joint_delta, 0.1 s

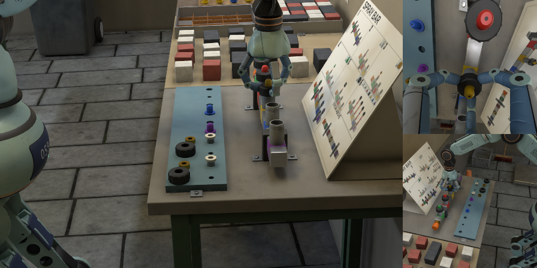R joints -1 41 74 0 57 23, 593 13 97, 0 0 -100, 93 -36 0, 36, tips 0 -26 132, 24 10 132, -21 16 132. Torso joints 282. Base. Camera 447 -1407 647, -1 91 -41, 100 -1 -4

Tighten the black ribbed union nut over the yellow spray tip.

R501500501501500504502t500498500i502501500m498501500 B500500500
